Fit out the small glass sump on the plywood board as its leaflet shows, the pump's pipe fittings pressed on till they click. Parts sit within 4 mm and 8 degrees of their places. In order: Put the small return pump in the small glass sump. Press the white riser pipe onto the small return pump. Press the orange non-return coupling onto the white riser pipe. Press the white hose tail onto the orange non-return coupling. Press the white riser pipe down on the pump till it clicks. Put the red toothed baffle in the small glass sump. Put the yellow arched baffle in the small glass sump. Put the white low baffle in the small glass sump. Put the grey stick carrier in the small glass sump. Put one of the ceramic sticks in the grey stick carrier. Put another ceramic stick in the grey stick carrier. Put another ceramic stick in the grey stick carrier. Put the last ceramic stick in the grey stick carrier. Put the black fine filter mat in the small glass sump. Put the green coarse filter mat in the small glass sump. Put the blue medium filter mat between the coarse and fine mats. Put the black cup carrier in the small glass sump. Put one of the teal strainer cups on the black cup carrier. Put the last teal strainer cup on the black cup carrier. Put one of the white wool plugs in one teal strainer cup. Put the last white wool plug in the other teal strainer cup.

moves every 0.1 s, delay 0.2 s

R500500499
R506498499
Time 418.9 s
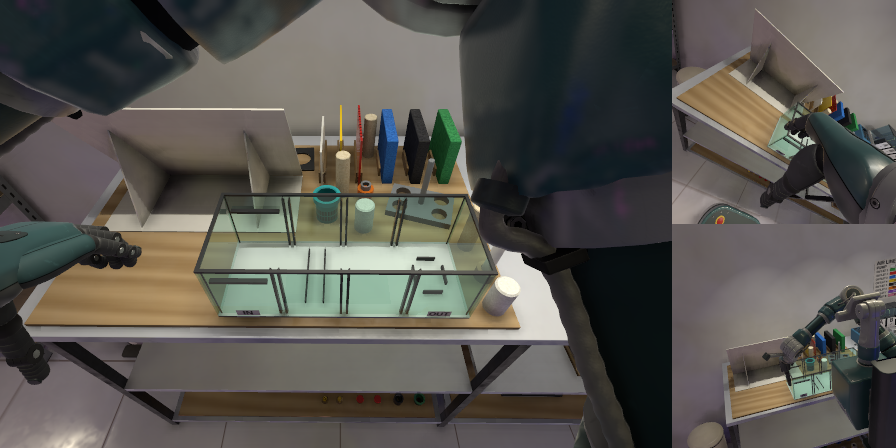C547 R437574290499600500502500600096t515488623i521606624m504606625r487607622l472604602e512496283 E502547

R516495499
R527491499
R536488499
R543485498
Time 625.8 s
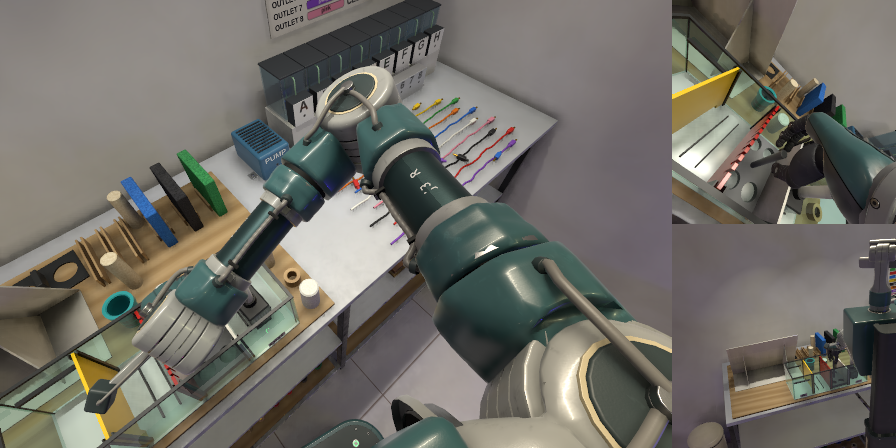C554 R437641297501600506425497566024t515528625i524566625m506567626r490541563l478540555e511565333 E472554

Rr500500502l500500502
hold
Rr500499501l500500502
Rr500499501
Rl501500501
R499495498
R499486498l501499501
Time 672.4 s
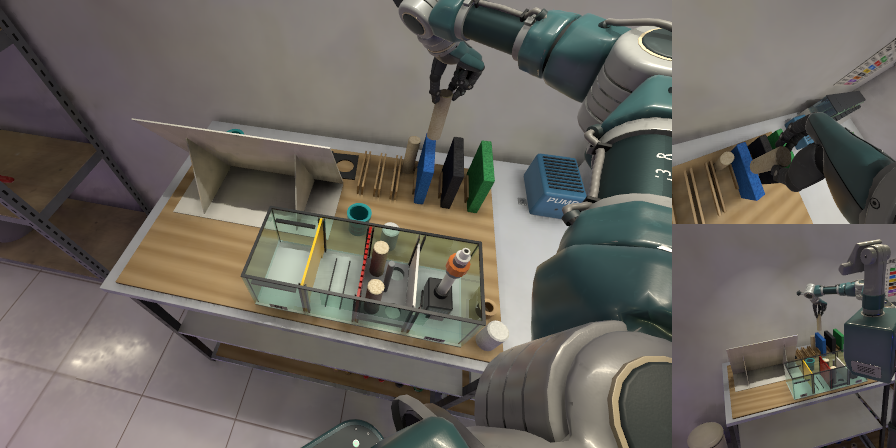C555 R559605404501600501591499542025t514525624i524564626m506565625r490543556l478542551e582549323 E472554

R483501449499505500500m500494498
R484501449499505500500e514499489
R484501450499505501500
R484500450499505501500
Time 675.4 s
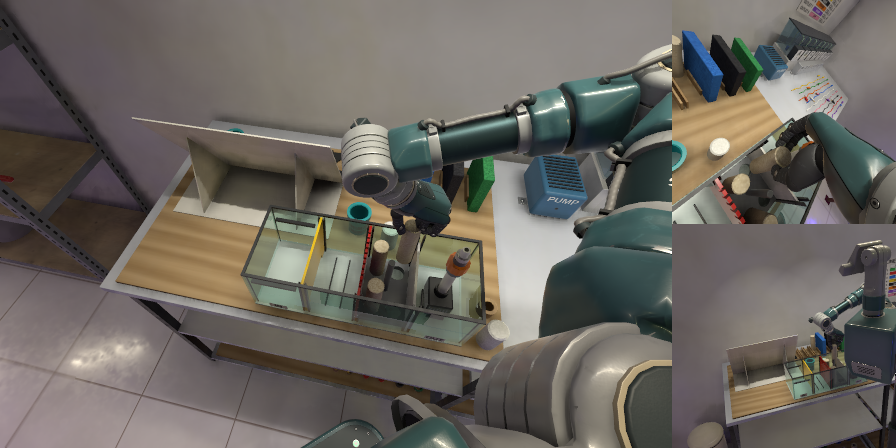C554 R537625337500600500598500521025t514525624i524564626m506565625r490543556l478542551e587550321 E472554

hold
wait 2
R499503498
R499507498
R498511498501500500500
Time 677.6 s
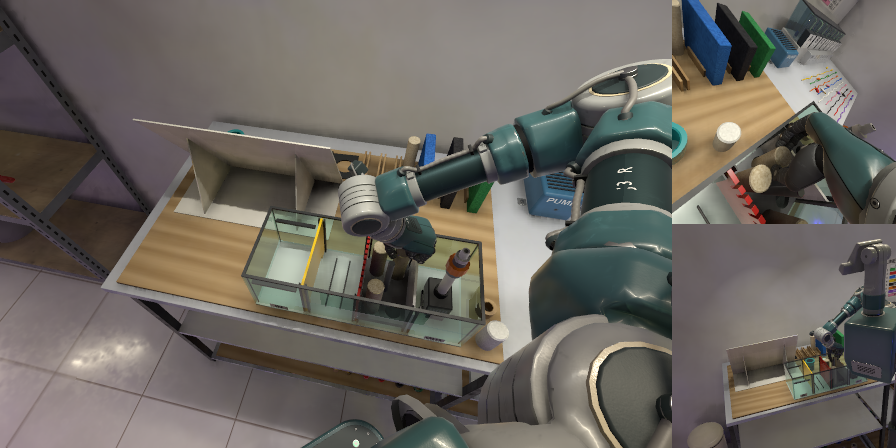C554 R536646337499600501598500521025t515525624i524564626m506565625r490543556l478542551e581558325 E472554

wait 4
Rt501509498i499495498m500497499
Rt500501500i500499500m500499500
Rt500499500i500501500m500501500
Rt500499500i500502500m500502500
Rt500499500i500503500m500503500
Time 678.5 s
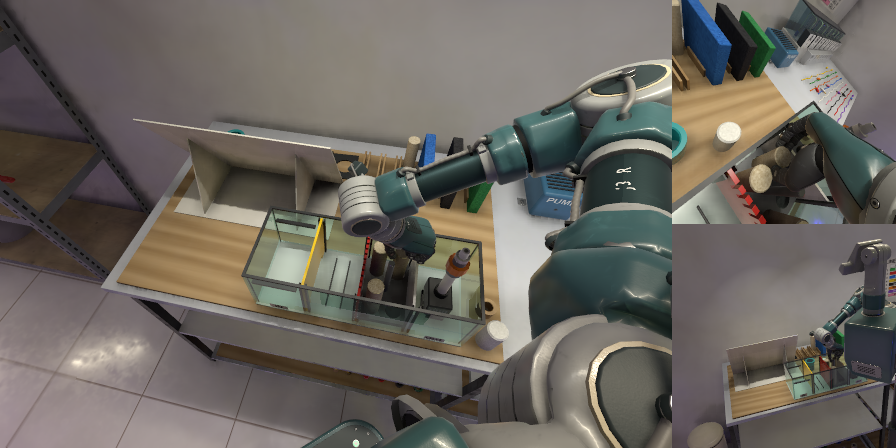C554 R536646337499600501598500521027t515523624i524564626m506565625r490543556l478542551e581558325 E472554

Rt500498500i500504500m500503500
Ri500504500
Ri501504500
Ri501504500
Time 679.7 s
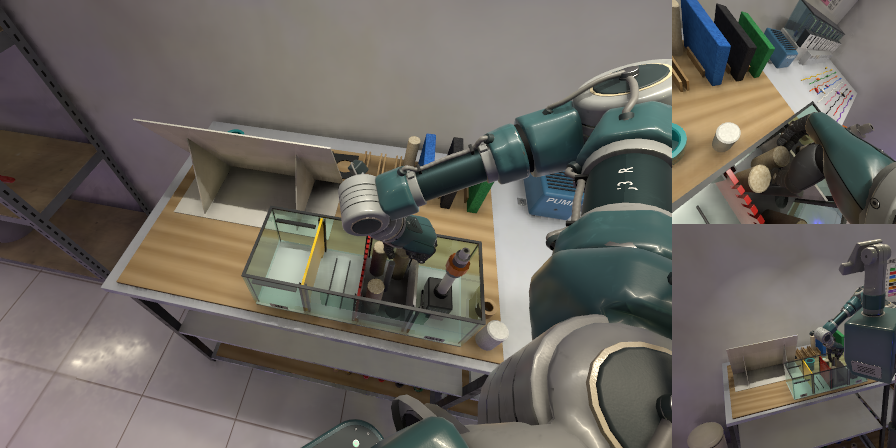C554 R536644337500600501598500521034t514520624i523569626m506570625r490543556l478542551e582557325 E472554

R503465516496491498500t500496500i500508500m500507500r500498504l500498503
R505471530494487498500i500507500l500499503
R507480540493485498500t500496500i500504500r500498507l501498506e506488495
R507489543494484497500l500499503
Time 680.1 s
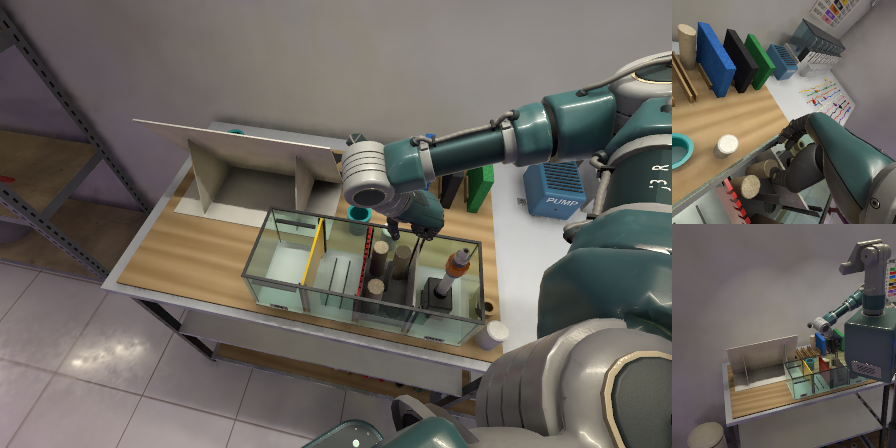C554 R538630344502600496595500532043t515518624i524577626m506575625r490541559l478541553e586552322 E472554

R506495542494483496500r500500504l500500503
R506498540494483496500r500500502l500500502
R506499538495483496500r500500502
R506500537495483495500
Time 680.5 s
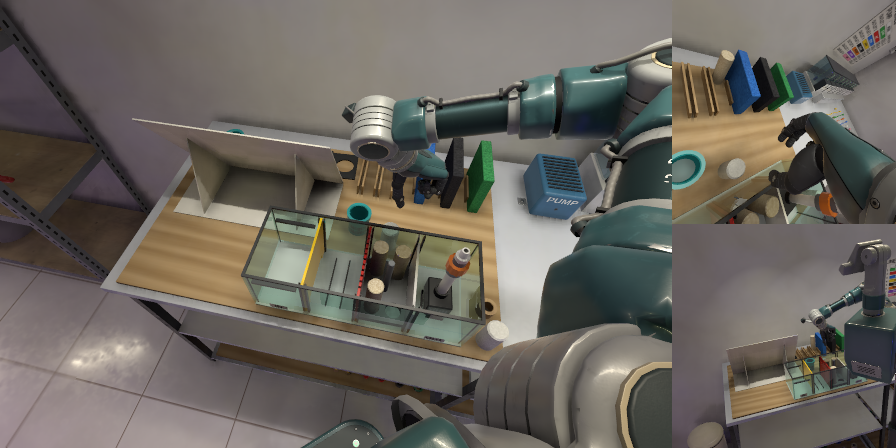C554 R541627362508599486584500554046t515517624i524577626m506576625r490541564l478540557e585549322 E472554

R505500536495483495500l501500501e489496507
R505500536496484495500
R505500536496484495500
R505501535496483494500l500499501
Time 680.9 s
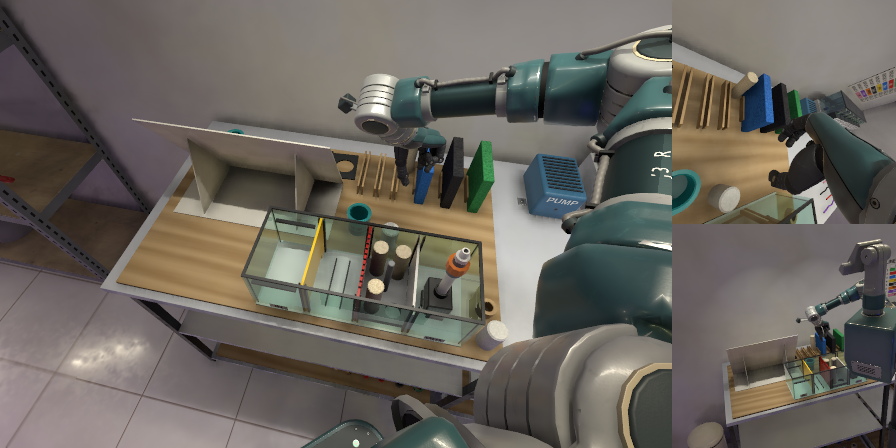C554 R544627378519596482569500572046t515517624i524577626m506576625r490541566l479540559e581548325 E472554

R505501535497483494500
R505500536497483494500
R505500537497483493500
R505500538498483493500
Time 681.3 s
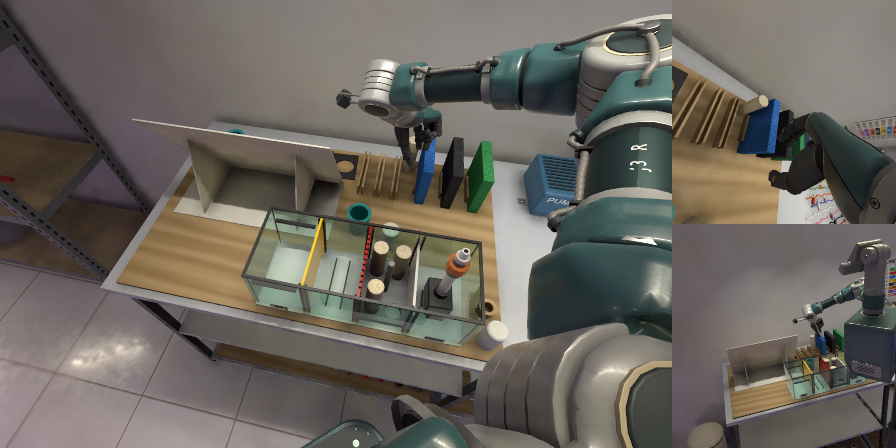C554 R547627393532593481550500587046t515517624i524577626m506576625r490541566l479539560e575548328 E472554

R506502539499483493500
R507504542499483493500
R506510540499484493500
R504517534500486494500
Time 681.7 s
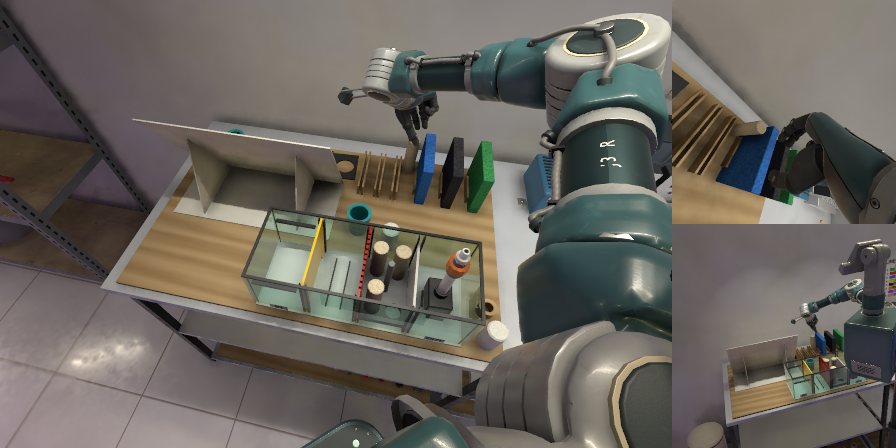C554 R551628411545588487528500596046t515517624i524577626m506576625r490541566l479539560e568551331 E472554

R503522523500489496500
R501523511500493497500
R499520503501496499500
R499514499
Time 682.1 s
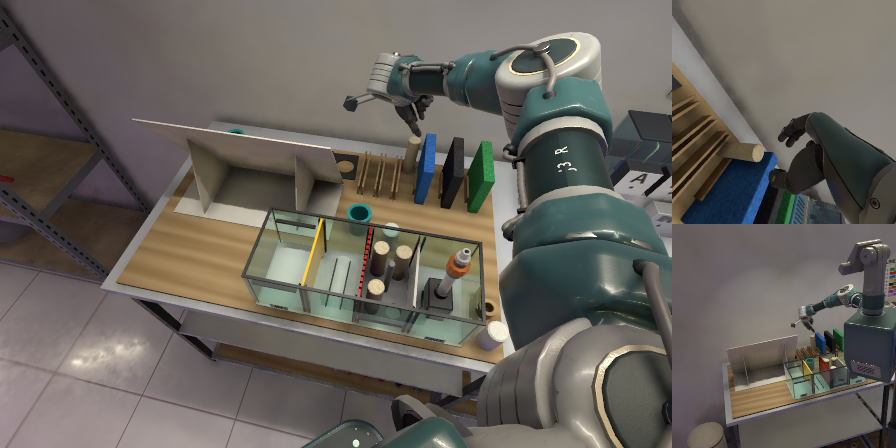C555 R553636422553585493513500599046t515517624i524577626m506576625r490541566l479539560e560558334 E472554

R499507498501499500500
R499503498
hold
R500500498
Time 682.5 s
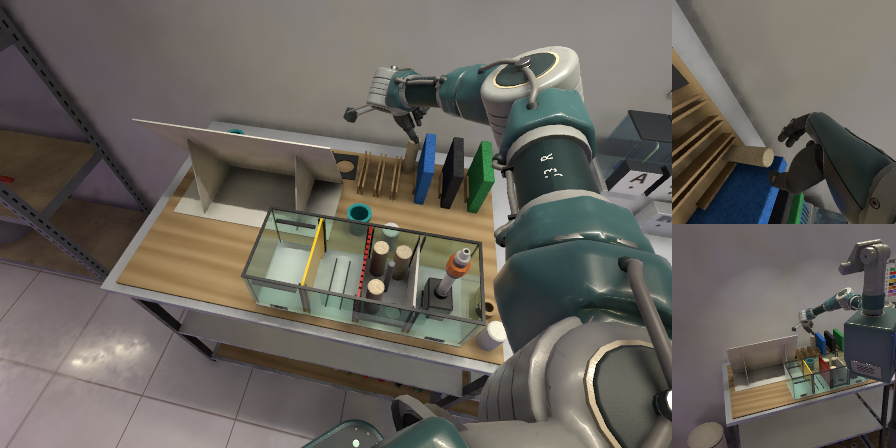C555 R553640423553584495511499599046t515517624i524577626m506576625r490541566l479539560e559560334 E472554

hold
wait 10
R500504496
R501510495
R501514495
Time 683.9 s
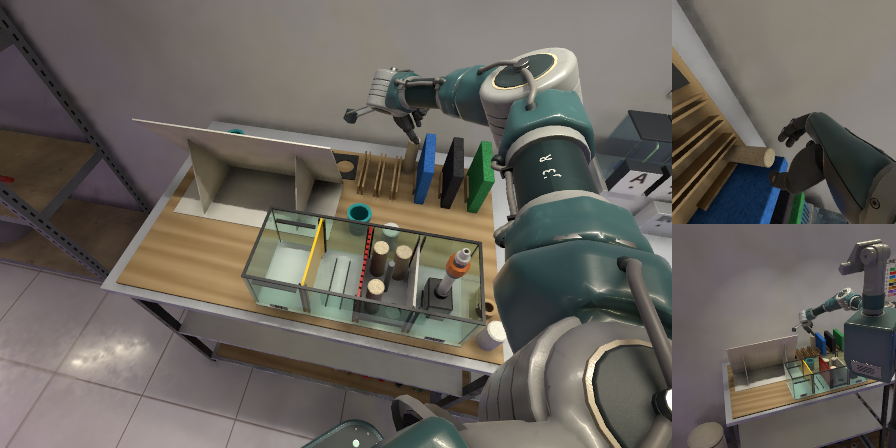C555 R553641422553585495511499599046t515517624i524577626m506576625r490541566l479539560e559560334 E472554

R500514497
R499511498
R499506498
R499502498
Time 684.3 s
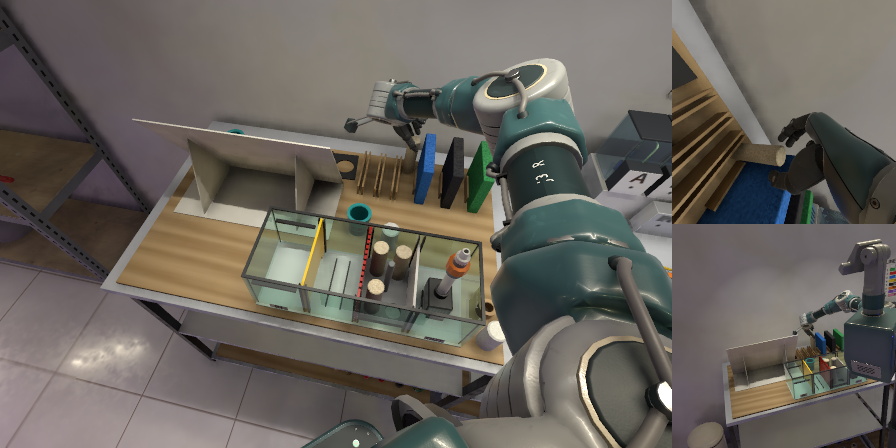C555 R553647422553584495511499599046t515517624i524577626m506576625r490541566l479539560e557564334 E472554

hold
hold
Rt500503500i500496500m501498500
Rt500505500i500494500m501495500
Rt500505500i500494500
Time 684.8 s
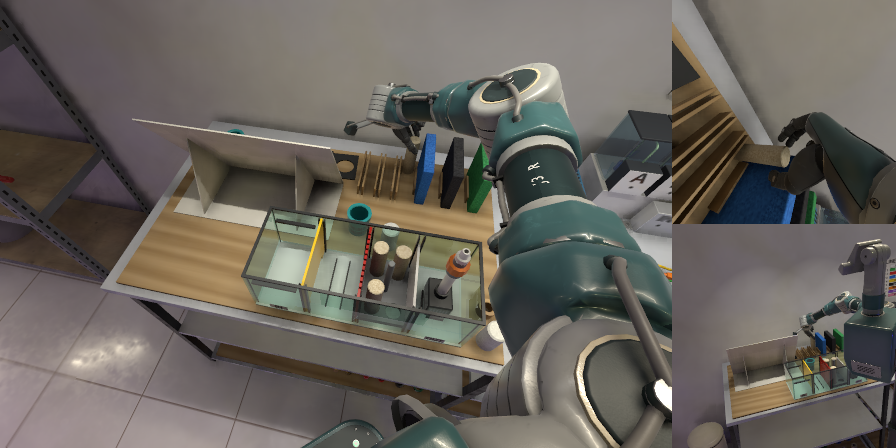C555 R553648422553584495511499599044t515517624i524576626m506576625r490541566l479539560e557565334 E472554

Rt500504500i500494500m500495500
Rt500504500i500494500m500495500
Rt500504500i500494500m500495500
Rt500504500i500493500m500495500
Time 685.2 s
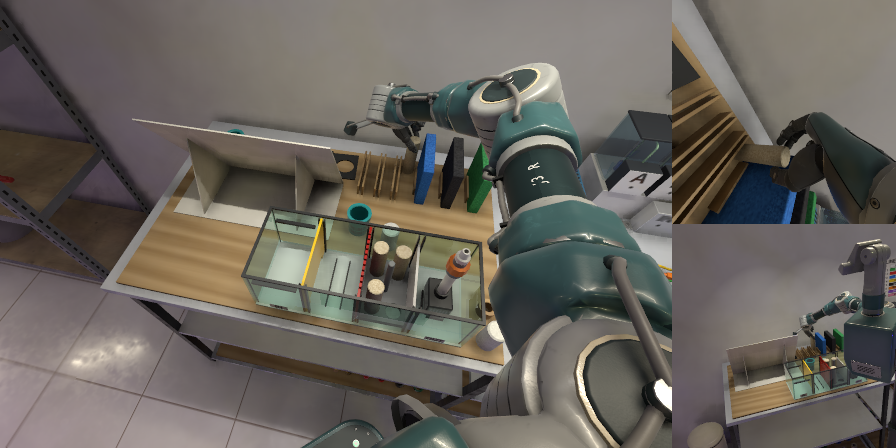C555 R553648422553584495511499599031t515523624i524568626m507569625r490541566l479539560e557565334 E472554

Rt500499500i499499499m500495500
Rt500502500i499497499m499500500
Rt501509498i499494498m499499499l500500499
Rt501516496i499492498m500496498r500500497l501500497
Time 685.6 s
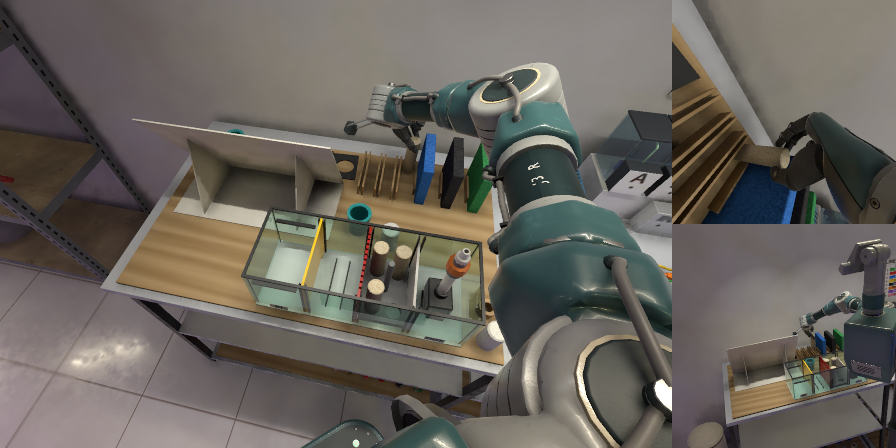C555 R553648422553584495511499599029t515522625i524566626m506565625r490541566l479539560e557564334 E472554

Rt501518496i499491498m500494498
Rt501516496i499490498r500500497l501501497
Rm500493497r500500497l501500497
Ri498489497l500500498
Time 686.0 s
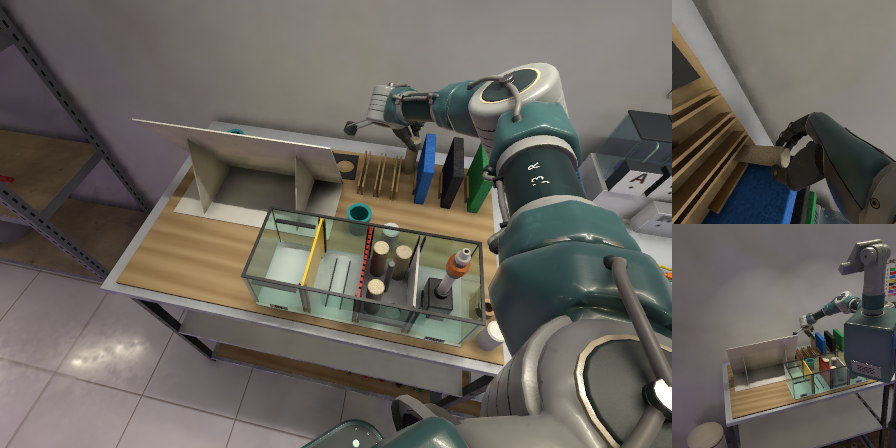C555 R553648422553584495511499599026t515525624i524565626m506566625r491540563l479539557e557565334 E472554

Rr499500497l500500498
hold
R500498498m499494498r500501497l500501498
R500492498
R500484498
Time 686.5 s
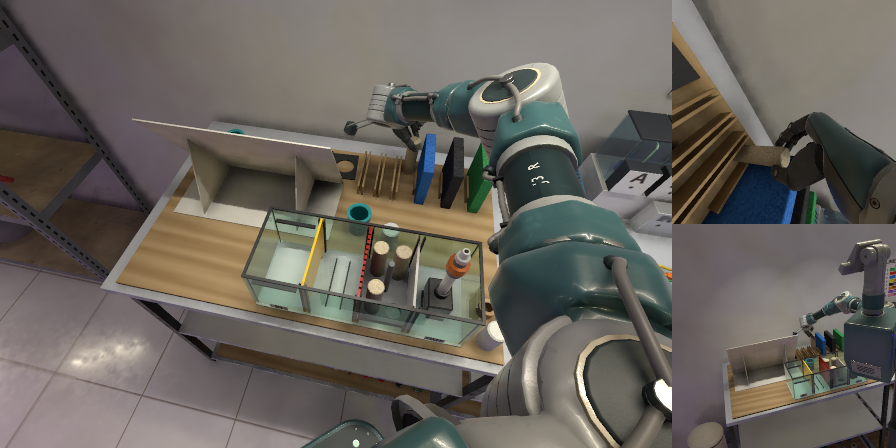C555 R553648422553585495511499599026t515525624i524565626m507565625r490540559l479539554e557564334 E472554

R500474498r499501498l500501499
R500466498e508481499
R499456496500502500500t502518496m500493498r500501499l500501499
R498449492500504500500r500502499l500501499
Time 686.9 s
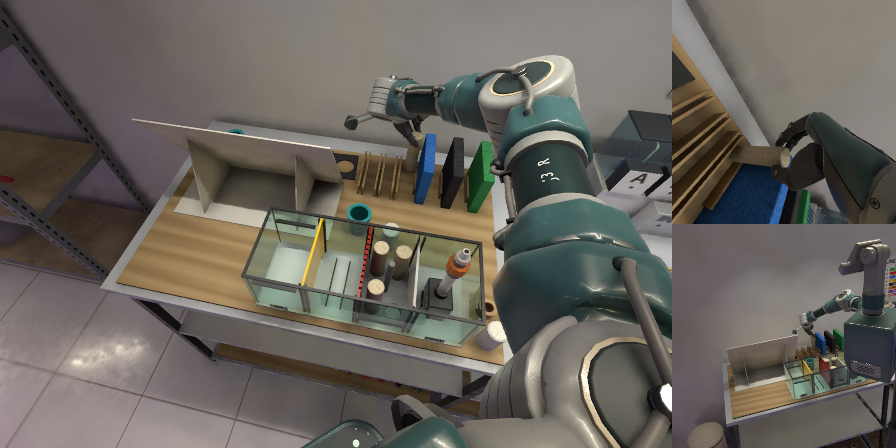C555 R553641422553585495511499599026t515525624i524565626m506565625r490542557l478541552e561559333 E472554

R497449483499506500500m500493497
R496453473499508500500
R493462462500510500500e516478492
R491471455500511500500
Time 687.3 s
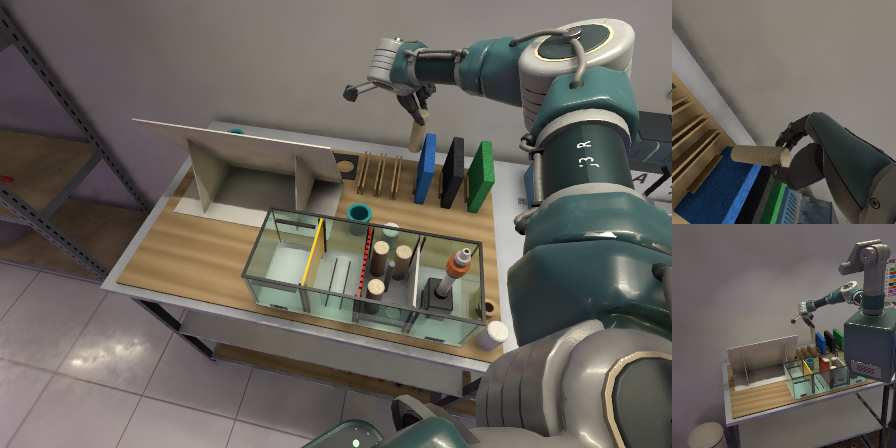C555 R552623418553585492515499599025t515525625i524565626m506565625r490543556l478542551e566551332 E472554

R490480450499511499500
R491486448499511499500
R490492446499512500500
R490495446499513500500
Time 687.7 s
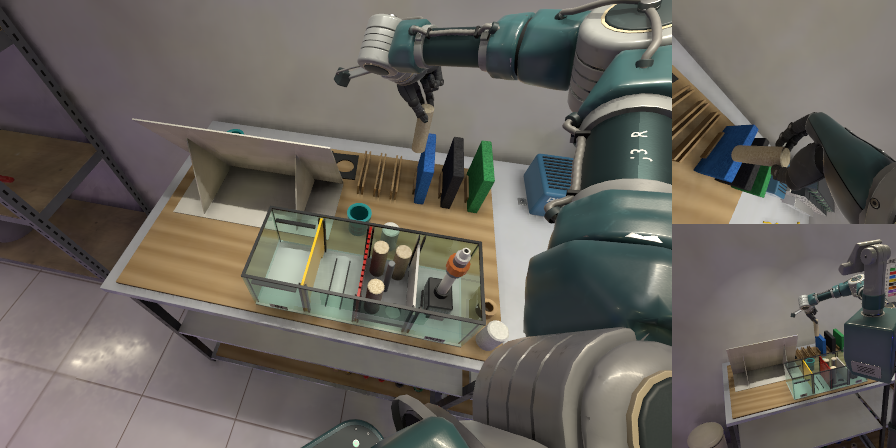C554 R549609398551585485531499595025t515525625i524565626m506565625r490543556l478542551e576543327 E472554

R490496446499513500500e505499497
R490496446499513500500e504497497
R490496445499513499500
R490497445499513499500
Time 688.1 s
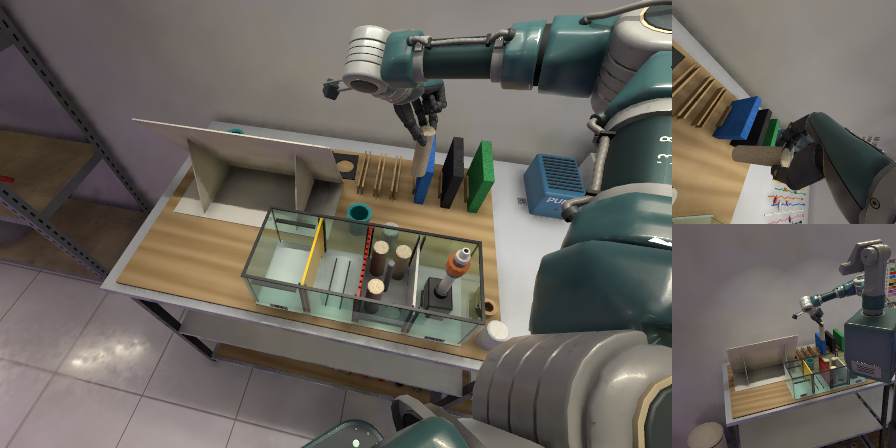C554 R544607376547585476547499588025t515525625i524565626m506565625r490543556l478542551e579542325 E472554

R489497446499512500500e498494500
R489497446499512500500e495481500
R490496445499512500500e491476500
R490497445499512499500e489478501
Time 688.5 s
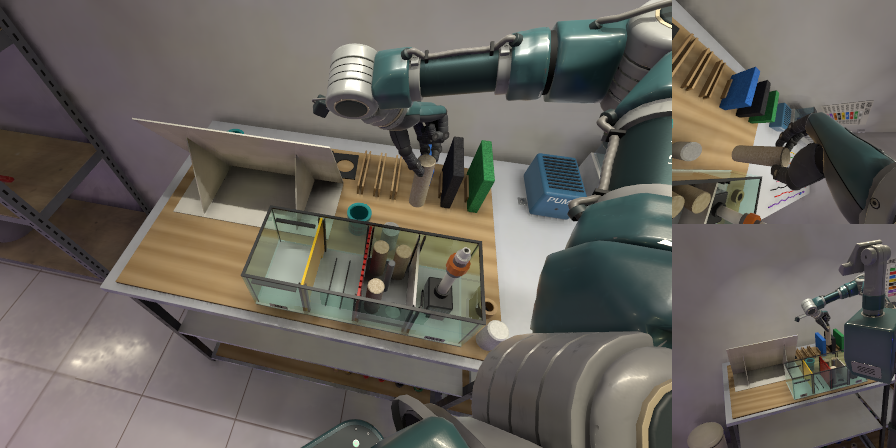C554 R540606354542585469561499579025t515525625i524565626m506565625r490543556l478542551e579538324 E472554

R490498445499512499500e489484502
R490500446498511500500e489491503
R490509449498510500500e488498506
R491519454499509500500
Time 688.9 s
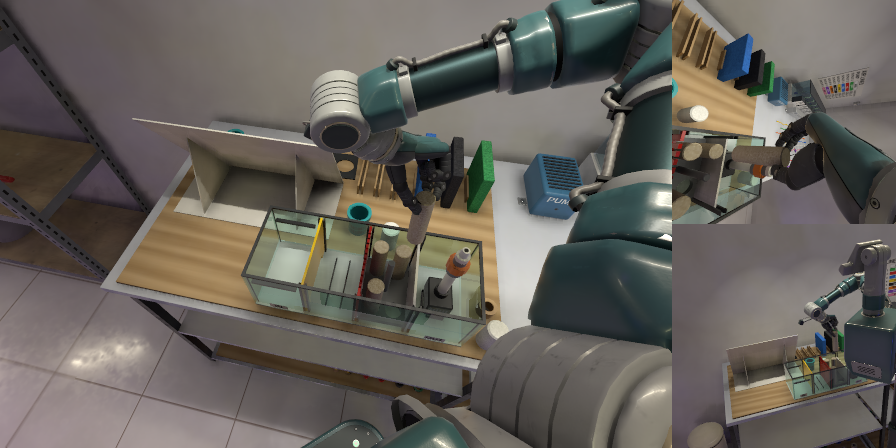C554 R536605332537585462573499568025t515525625i524565626m506565625r490543556l478542551e575531325 E472554

R494530468499507500500
R496535483499505500500t501518495
R498533493
R499527497
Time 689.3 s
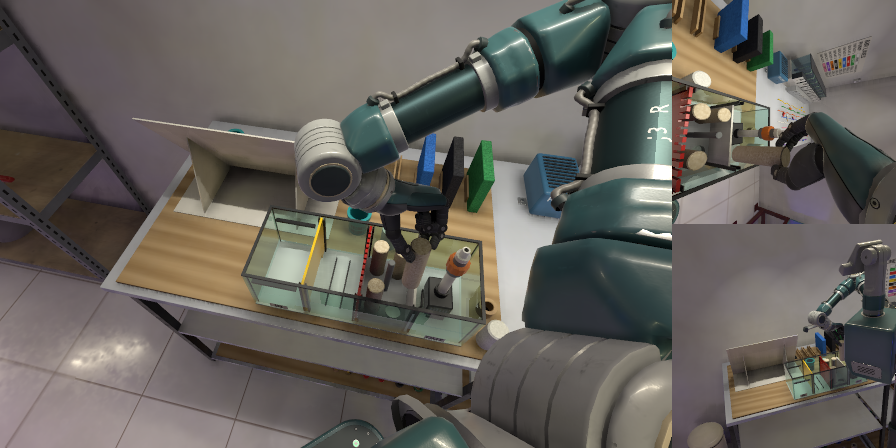C554 R533614316532585458580500560025t515525625i524565626m506565625r490543556l478542551e568536330 E472554

R499518498
R500510498
R500505499
R499502499
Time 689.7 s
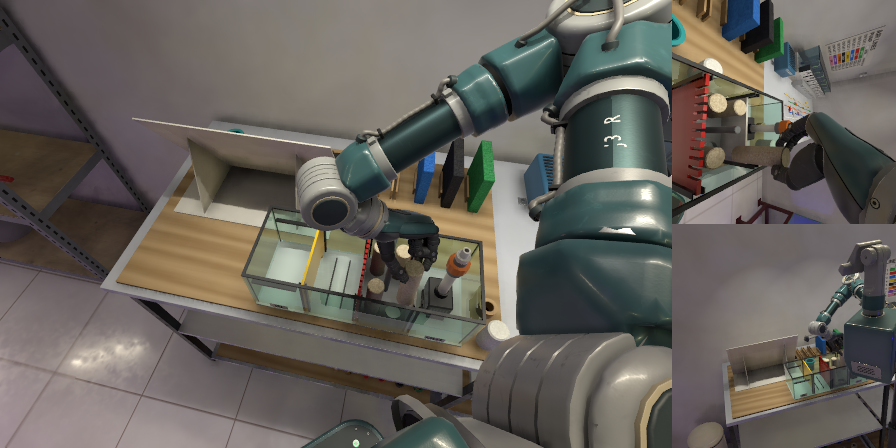C554 R533624315532584457581500559025t514525624i524565626m506565625r490543556l478542551e565540331 E472554

hold
hold
hold
R500500499
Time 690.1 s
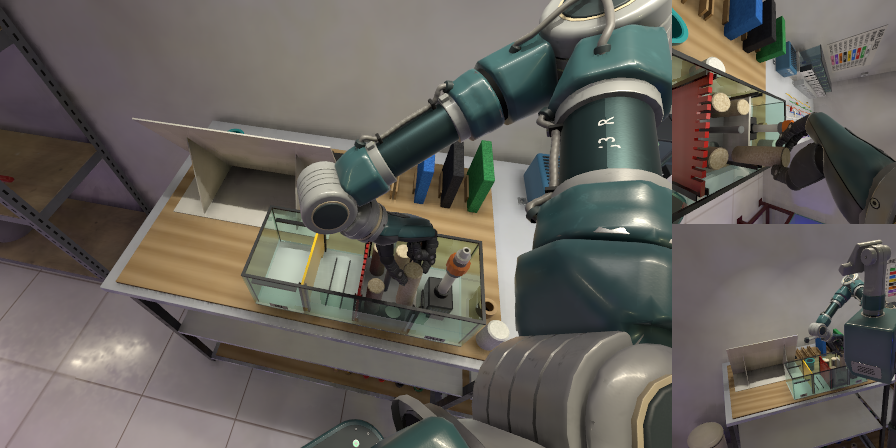C554 R533625315531585457581500559025t514525624i524565626m506565625r490543556l478542551e565540332 E472554

hold
hold
hold
hold
hold
hold
R499500499
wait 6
R499502498501500500500
R498506499502500501500
R497511499503500501500
R496515499504500502500
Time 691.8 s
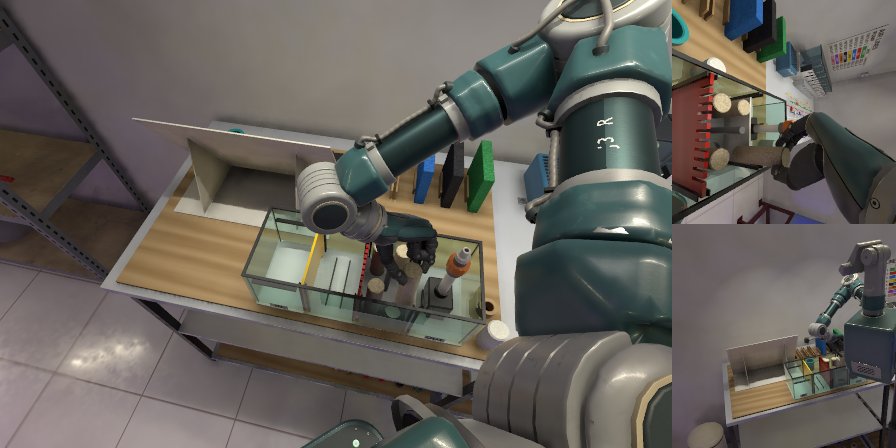C554 R533626315531585458581500559025t514525624i524565626m506565625r490543556l478542551e564541332 E472554

R496520499e491508504
R498524499
R499523499
R499518499501500500500
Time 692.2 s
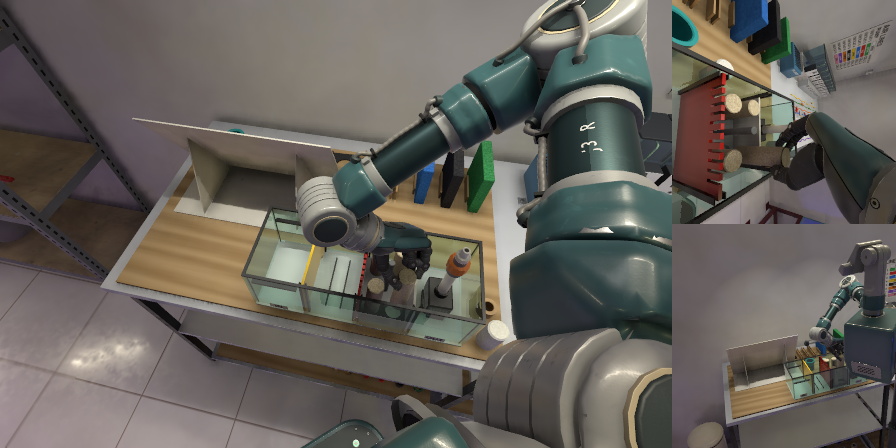C554 R531634316530587461581499559025t514525624i524565626m506565625r490543556l478542551e560545334 E472554

R499513499
R500509499
R500507498
R499507498e502508500
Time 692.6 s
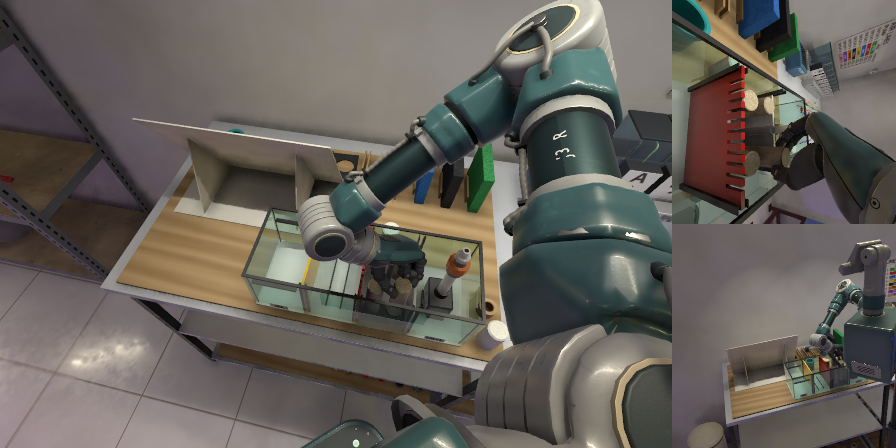C554 R531641316530587461581498559025t514525624i524565626m506566625r490543556l478542551e558549335 E472554

R499508499e504513500
R499509499e505512499
R500508499
R500505499
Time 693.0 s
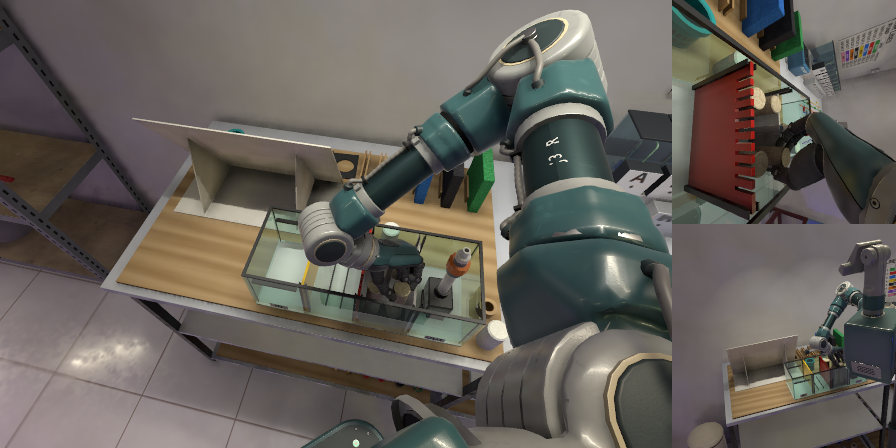C554 R531645316530587461581498559025t514525624i524565626m506566625r490543556l478542551e559554335 E472554

hold
R499500498
hold
hold
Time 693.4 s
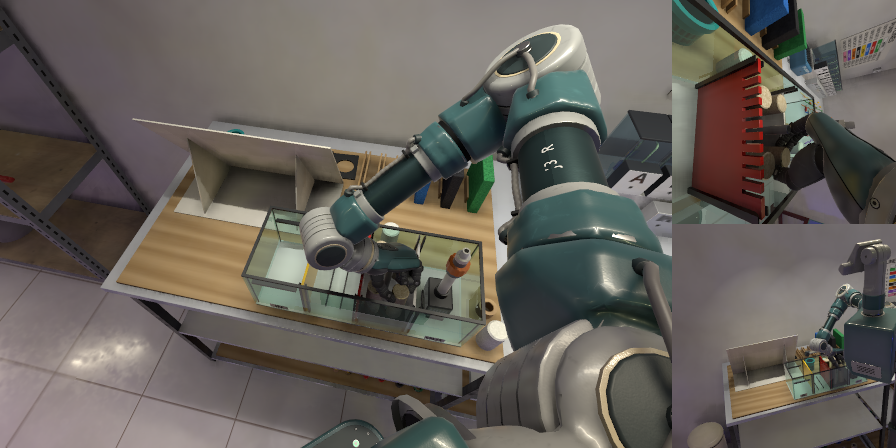C554 R531647316530587462581498559025t514525624i524565626m506565625r490543556l478542551e559555335 E472554

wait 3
R500500499t501509498i499494498m500497499
Rt499500500i500499500m500499500
Rt500499500i500501500m500501500
Rt500499500i500502500m500502500
Rt501499500i500503500m500502500
Rt500498500i500503500m500503500
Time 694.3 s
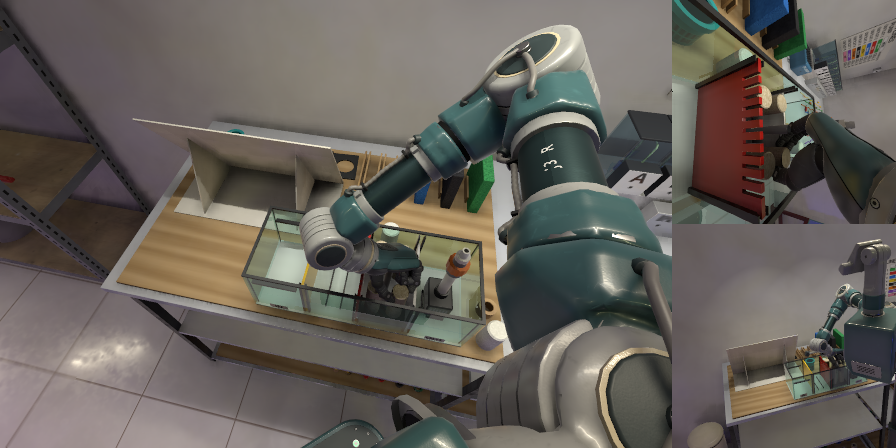C554 R531647316530587462581498559030t514523625i524567626m506568625r490543556l478542551e559555335 E472554

Rt501496500i500506500m500505500r500498504l500499503
Rt501498500m500503500r500499503
Rt501500500i500503499m500502500r500498507l501498506
Ri500500499r500499504l501499503
Rr500500504l500500503
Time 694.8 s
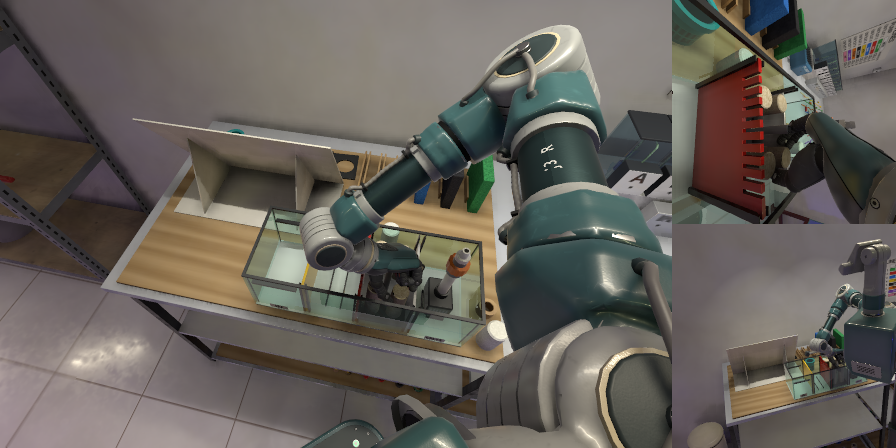C554 R531647316530587462581498559038t515520625i524573626m506572625r490542559l478541554e559555335 E472554

Rr500500502l500500502
Rr500500502
Rr500500502
Rr500500502l501500501
R499494498r500499501
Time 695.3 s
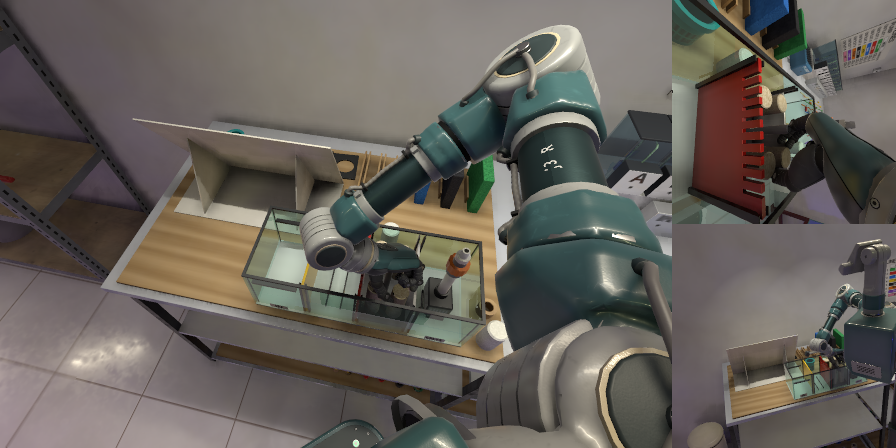C554 R531647316530587462581498559037t515521625i524572625m506572625r490541565l478540558e559555335 E472554

R500486498r500499501
R501476500501500501500l500499501
R502468502502502502500
R506465509503505502500
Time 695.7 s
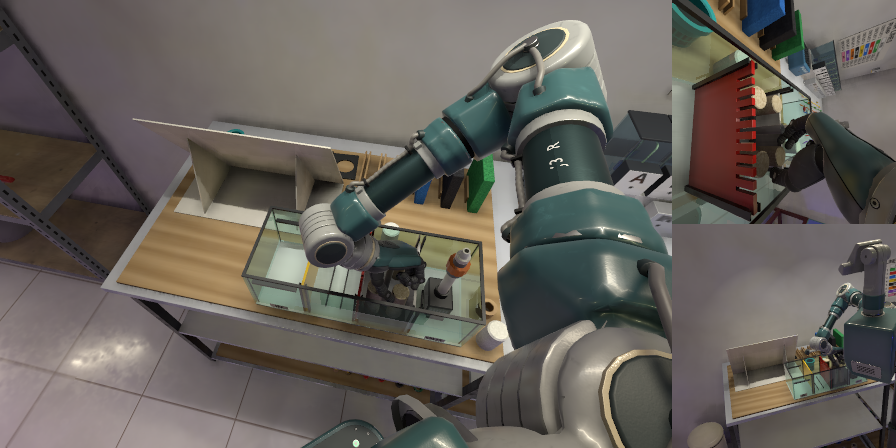C554 R532643316530587462581498559037t515521625i524572625m506572625r490540566l479540559e560554334 E472554

R512466520505507503500
R516473527505508503500
R516483526505508503500
R512491521505506502500
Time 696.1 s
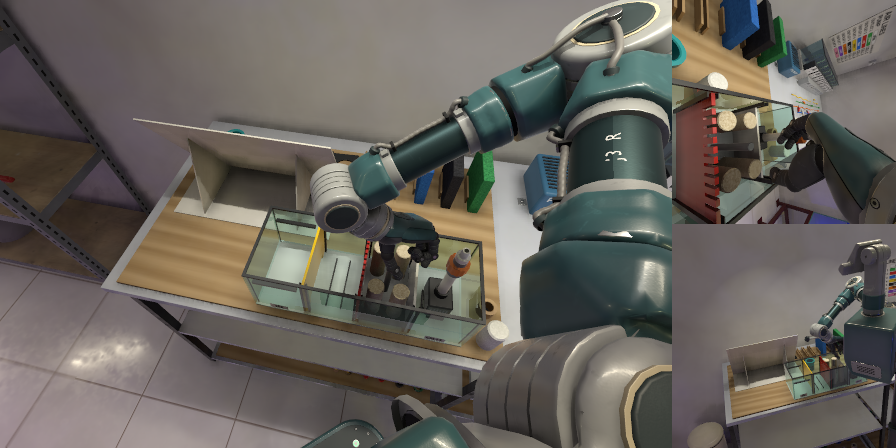C554 R536628324522591465586499551037t515521625i524572625m506572625r490540566l479539560e575545328 E472554

R508495515504504501500e514497492
R505497509502503501500e507496495
Re504498497
hold
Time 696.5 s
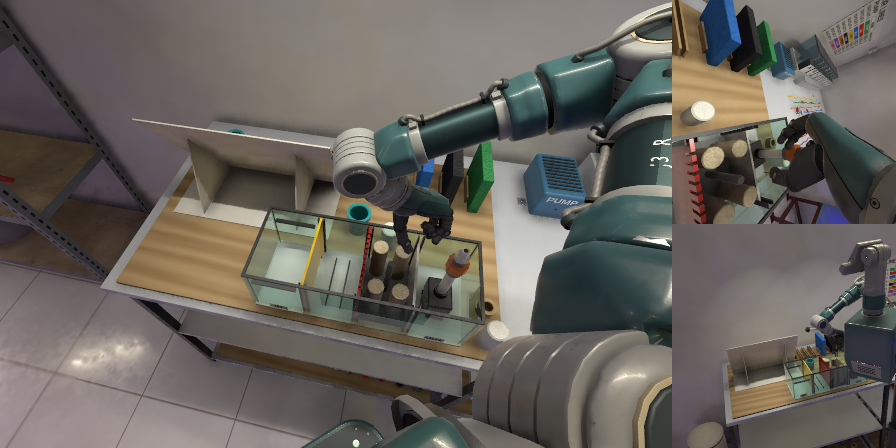C554 R540626331517593468589499545037t515521625i524572625m506572625r490540566l479539560e581543324 E472554

hold
R500499499
Rt500499500i499502501
Rt500492501i498510502m499492496
Rt500481501i496521501m499475477
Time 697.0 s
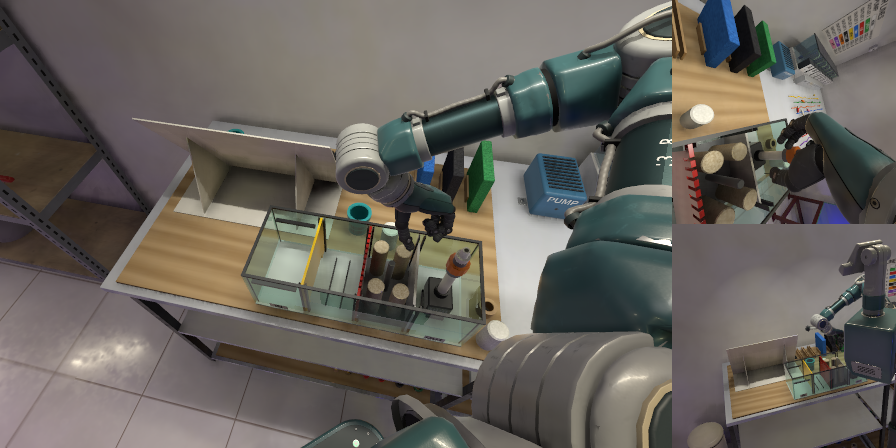C554 R540625332516593468590500544037t515521625i524573625m506572625r490540566l479539560e581543324 E472554

Rt500473499i495525499m500474462
Rt500475497i494522496m501483459
Ri495512497m501495477
Rm500500489
